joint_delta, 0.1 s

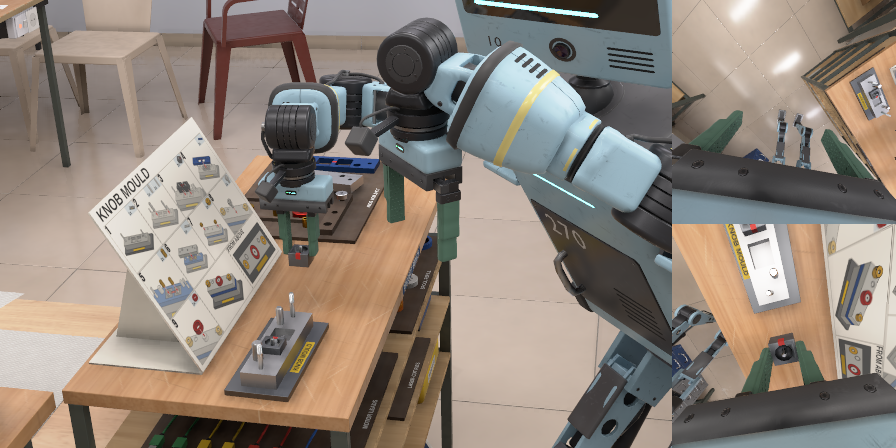R joints 114 60 -75 115 93 -101 6, 457 -300 122, -1 0 -100, 75 -66 0, 33. L joints 150 32 -85 79 -66 114 -127, 508 200 366, 1 0 -100, 0 -100 0, 110. Torso joints 387. Base. Camera 1074 1230 920, -37 -83 -42, -90 43 -5

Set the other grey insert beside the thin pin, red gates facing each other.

R503407496431481496521467 L500501500501500500500500 B500500500
